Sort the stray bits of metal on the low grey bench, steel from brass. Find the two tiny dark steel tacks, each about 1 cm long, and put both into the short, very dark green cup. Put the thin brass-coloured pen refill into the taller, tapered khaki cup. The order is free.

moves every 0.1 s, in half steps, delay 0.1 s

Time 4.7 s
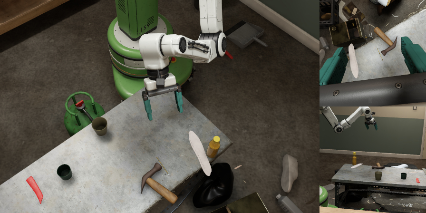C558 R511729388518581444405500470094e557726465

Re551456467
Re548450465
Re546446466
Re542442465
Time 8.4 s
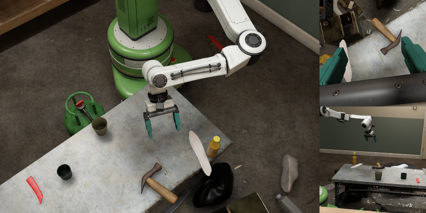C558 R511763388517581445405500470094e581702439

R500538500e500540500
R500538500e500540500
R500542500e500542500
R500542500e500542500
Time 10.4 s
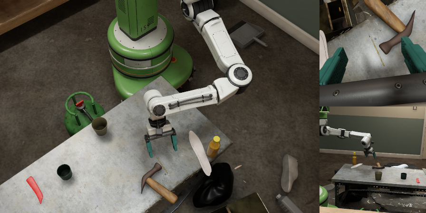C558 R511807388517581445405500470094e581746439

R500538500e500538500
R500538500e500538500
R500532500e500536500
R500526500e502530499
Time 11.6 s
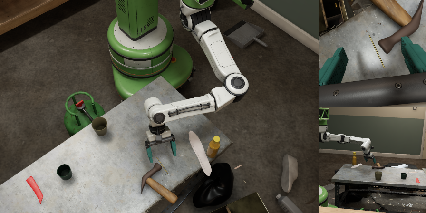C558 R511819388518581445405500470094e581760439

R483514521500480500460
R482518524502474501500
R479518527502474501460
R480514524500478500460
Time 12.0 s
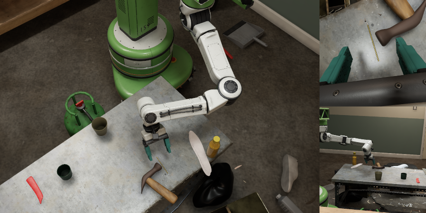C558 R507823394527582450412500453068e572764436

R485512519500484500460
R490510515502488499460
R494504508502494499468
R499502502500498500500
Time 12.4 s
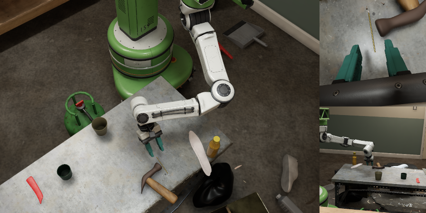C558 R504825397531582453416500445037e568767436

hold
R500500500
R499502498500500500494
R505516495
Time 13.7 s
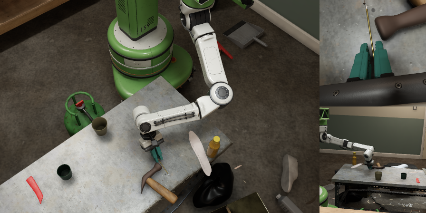C558 R507837393531582452417500445012e568773438

hold
R500504500
hold
hold
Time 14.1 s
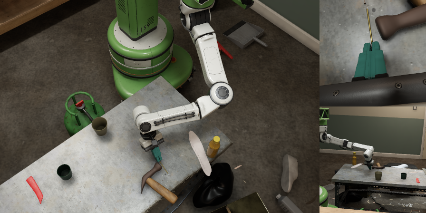C558 R507837393532582452417500445002e568773438

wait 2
R500484500
R496460501501500502500
R484440509502496506500
R470436517505490509500e484474486
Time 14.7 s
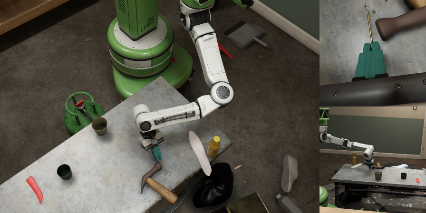C558 R507833394531582453417500445002e569771437

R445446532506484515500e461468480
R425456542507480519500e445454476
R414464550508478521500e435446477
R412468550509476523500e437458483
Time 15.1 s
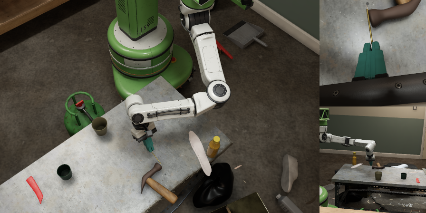C558 R495821400527587459423494436002e562764433

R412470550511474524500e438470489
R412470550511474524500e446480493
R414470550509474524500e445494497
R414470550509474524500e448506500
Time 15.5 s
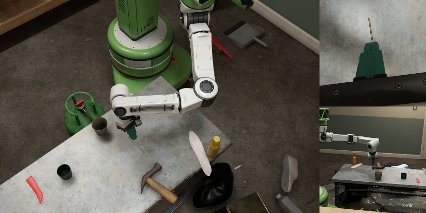C558 R476815411518594470439487422000e548756430

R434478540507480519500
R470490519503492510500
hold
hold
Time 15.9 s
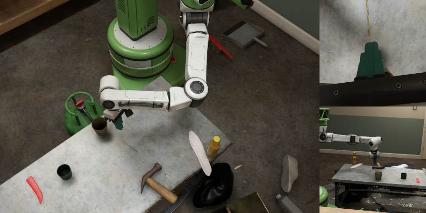C558 R463810419509597476452483414000e540757431

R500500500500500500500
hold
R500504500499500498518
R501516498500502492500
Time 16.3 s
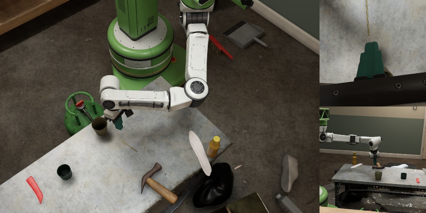C558 R463810419509597476452483414000e540757431

R503528495499506484500
R502536493500510477500
R502542493501510473500e453486503
R502542491501508473500e449480504
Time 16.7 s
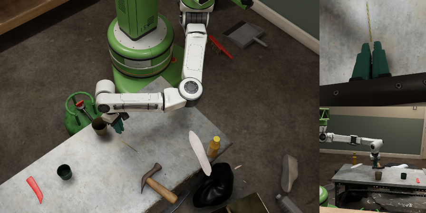C558 R464817417521595475446490416012e535758431

R504536491499508475500e456492506
R503528495499506484500e471504506
R501520498499504490500e478502504
Re492504502
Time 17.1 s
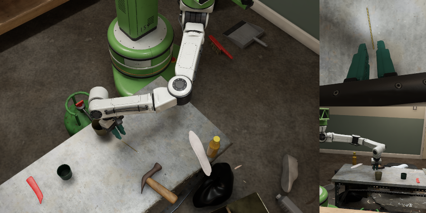C558 R464824416534590474441499419018e526756432

hold
hold
R500500500
R502506499500500500494
R507522496
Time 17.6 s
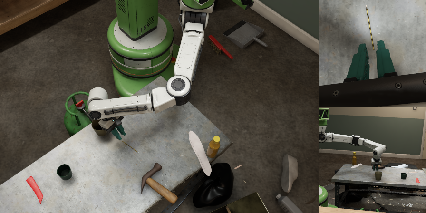C558 R464825416535590473441499420018e525757433

R513538494
R513546494
R511544495
R508534498
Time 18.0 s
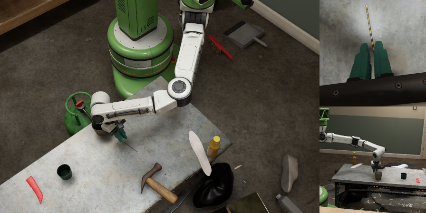C558 R466832415535590474441500420012e526761433

R504522499e498506501
hold
R500502500
hold
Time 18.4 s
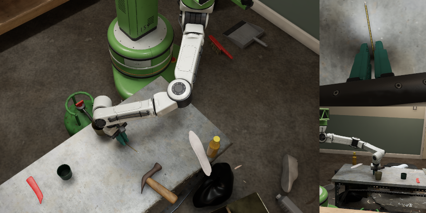C558 R467837414535590473441500420012e526763433

R500500500500500500488
hold
hold
hold
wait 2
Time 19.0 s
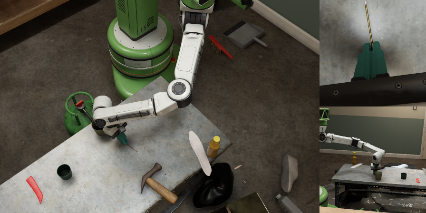C558 R467837414535590474441500419003e526763433

hold
hold
R498482501
R494464502
R484450509502494508500
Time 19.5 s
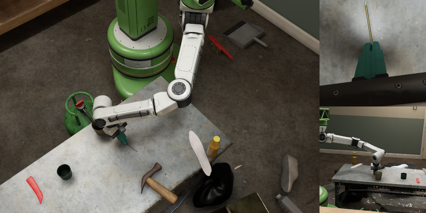C558 R467836414535590473441499420002e526762433

R471446515502488514500
R462446519502484520500
R457452523503482526500
R455454523504480528500e506492498
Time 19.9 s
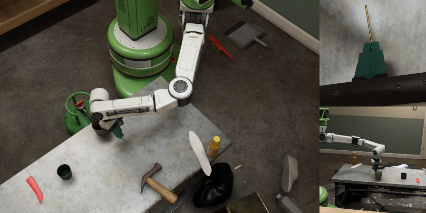C558 R461825417528593477447495415002e527759432

R451458526504478528500e502494499
R453460524502478529500e502500499
R455464523504480528500e502502499
R457466523504480528500
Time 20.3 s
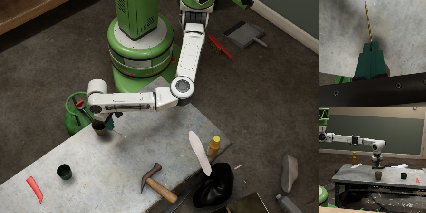C558 R451816423511598482463487408002e528758432

R457466523502478529500
R457466523502478529500
R455466523503480526500
R459468522503480526500
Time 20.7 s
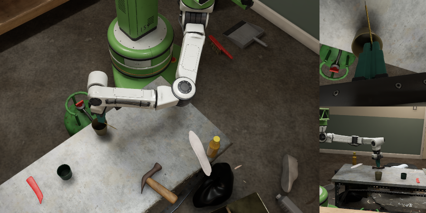C558 R442808428493599484482483403002e528759432

R460470520503482524500
R467474516503488518500
R473478514501492510500
R484488509499496504500
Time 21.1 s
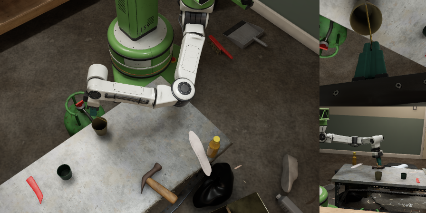C558 R433802432478596485497484401002e527760433

hold
hold
hold
R502502499500502508500
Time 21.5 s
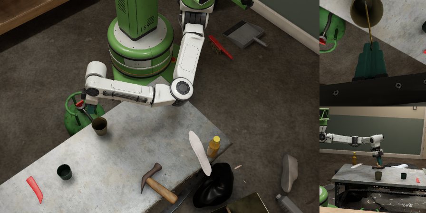C558 R431800433477596484499484401002e525760433

R500508500501504518500e539522497
R500512500501504527500
R501512502501504531500
R500512500500506535500
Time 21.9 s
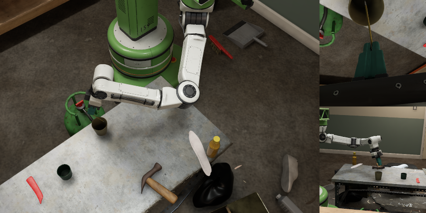C558 R431802433463592486499484401002e532765433

R500516500500506535500
R504530499500504529500
R508546498502504522500
R510556497501502512500
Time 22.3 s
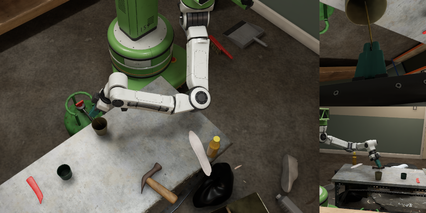C558 R432808433442580487499484401002e545778436

R512558497
R510546497
R508532498500500500510e510512507
R504516499
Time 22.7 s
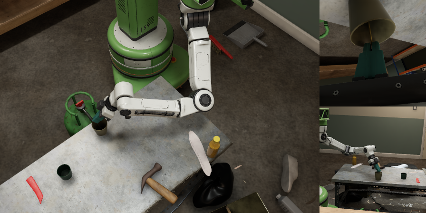C558 R434819432439578488499484401002e551788441

hold
hold
R500500500
hold
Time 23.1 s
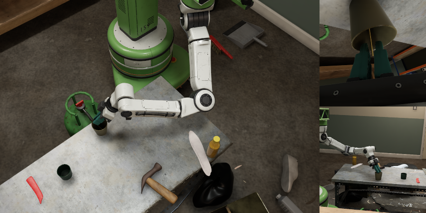C558 R434820432439578488499484401012e552789441

hold
hold
R508480500
R522460496499500498506
R544456479499502488500
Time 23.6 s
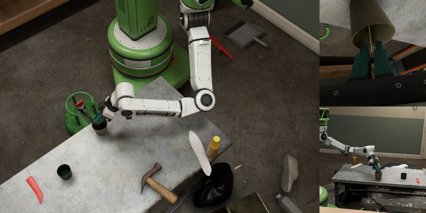C558 R436817432439578488499484401012e552788441

R564466461499504475500
R578484444499506467500
R585502432500506465500e524442481
R585514428500506463500
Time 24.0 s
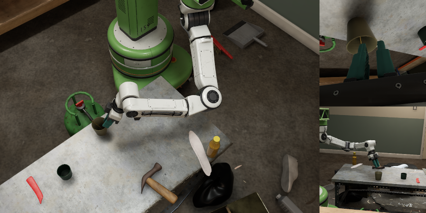C558 R450812422454588489493484402018e557778437

R583516428497506461500
R583518428497506461500
R583518428499506461500
R582518429499506461500e492454488
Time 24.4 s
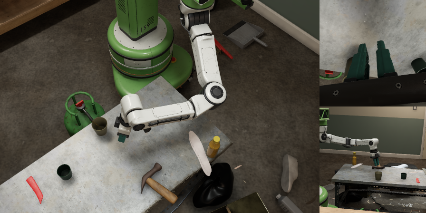C558 R468816407480597489484486402018e559768434

R581516427497506461500e486454487
R581516427497506461500e483462490
R580516429499508461500e477468492
R580518429497508461500
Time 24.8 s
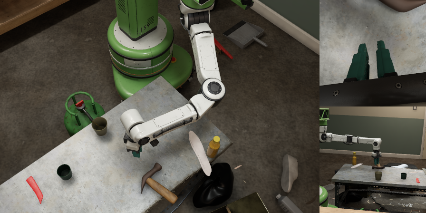C558 R486820391508599489476491403018e557759432

R580518429497506461500
R578516430498506463500
R571514436497506468500
R558512448498504478500
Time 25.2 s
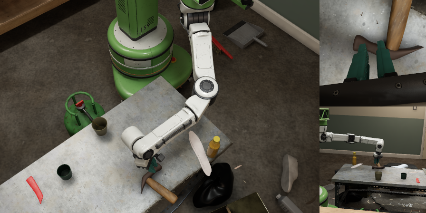C558 R503823376534593487469498405018e550755430

R540510464499502488500
R520506482
hold
hold
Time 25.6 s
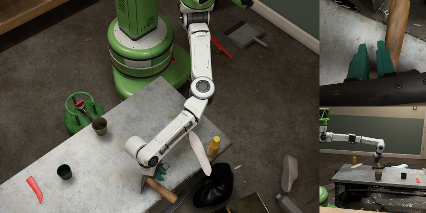C558 R511825369542590486468500405018e547755430

hold
R506518500500500500494e500502500
R513536501
R513546501
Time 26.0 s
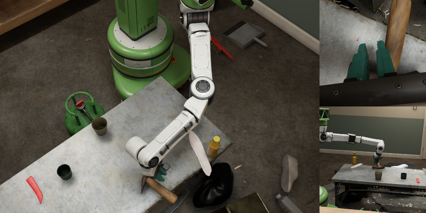C558 R512828369542590486468500405018e547756430

R512546499
R508538500
R504526501
R502512499
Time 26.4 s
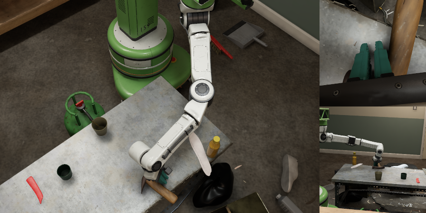C558 R514837369542590486468500405012e548761431

R500504500
hold
hold
R500500500500500500494
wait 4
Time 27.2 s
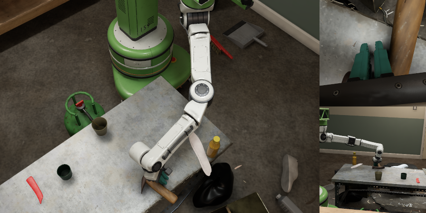C558 R514837369542590486468500405012e547762431

hold
hold
hold
R500478500
R496456501
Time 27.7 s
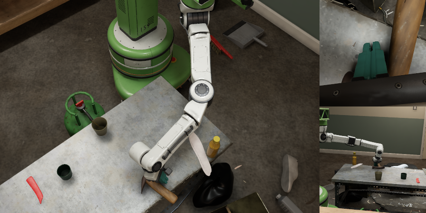C558 R514837369542590486468500405004e547762431

R484444501498508501500
R470446503496518499500
R451460504493526498500e493472496
R435480506493534498500e478478496
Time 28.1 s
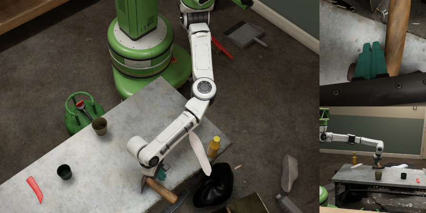C558 R510827369541590482462498408004e549756431

R419490507493538496500
R409492509493538496500
R413496508493538498500
R425496507491536498500
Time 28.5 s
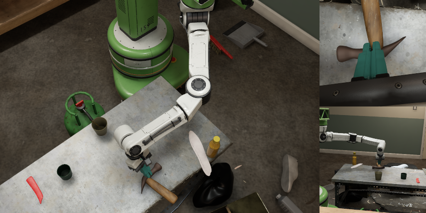C558 R493824371536587467438495421004e542753430

R429494506491538498500
R427494506491538498500
R429496506491538498500
R429496508493538498500e473488501
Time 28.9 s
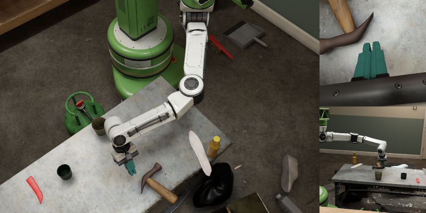C558 R477823372526584452419492442004e536752430

R429494508493538496500
R427494508491538498500
R427496508491538498500
R427496508491538498500
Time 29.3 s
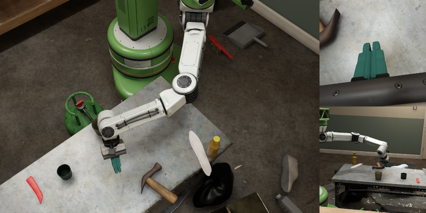C558 R462822374512581442406491468004e530751431

R427496508493538498500
R429496508493538498500
R428494510491538498500
R428494510491538498500
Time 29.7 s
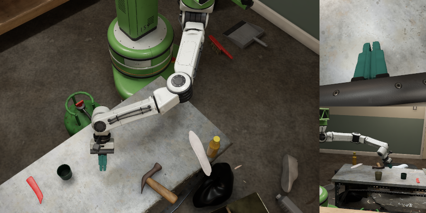C558 R446821375496577436400492496004e525751432

R428496510491538498500e471496506
R430496510491538498500e471498506
R428494510493538498500
R430496510493538498500
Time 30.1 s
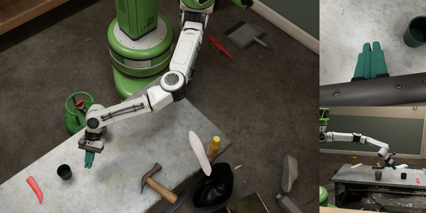C558 R430821378479573435403495525004e519751433

R428494510491536498500
R431496512493534498500
R439496511496524499500
R454496507496512501500
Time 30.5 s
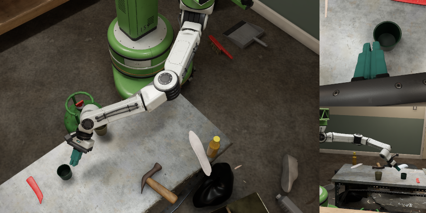C558 R415820380464570439414499550004e512753436

R474498503
R492500500500502500500
hold
hold
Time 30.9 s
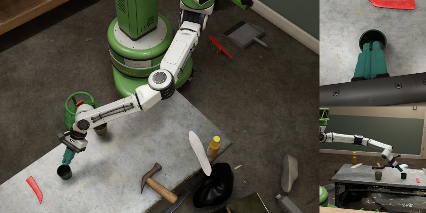C558 R408819381460569440417500555004e508754438

R495512489
R490524478
R487530477
R485524477
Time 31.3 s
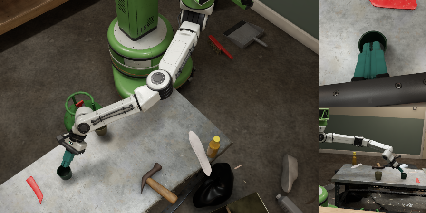C558 R407822378460570440417500555004e505757439

R487522483
R492514486500500500505
R496508493
hold
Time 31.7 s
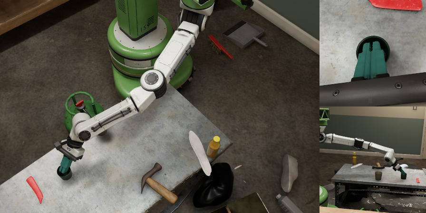C558 R404827374460570441417500555004e499761443

hold
hold
hold
hold
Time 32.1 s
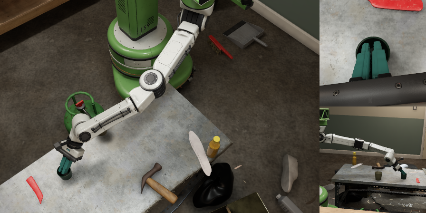C558 R404827374460570440417500555007e499761443

hold
hold
hold
R509484510
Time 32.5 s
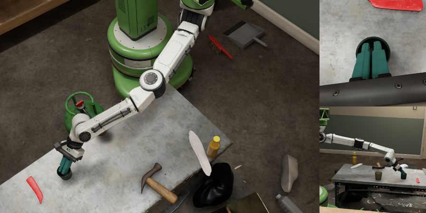C558 R404827374460570440417500555007e499761443

R523470521500498500511e540466474
R553466524500490500500e562454463
R579472523504482499500e579456463
R601482513506476500500e584464466
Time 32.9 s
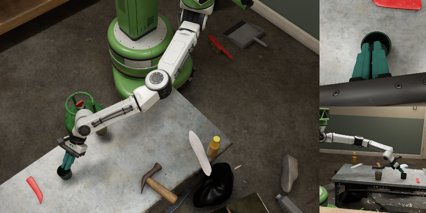C558 R410822378462569439415500553007e507755438

R609490504506472500500
R614500499506470498500
R613500497506468498500
R615504496508468498500
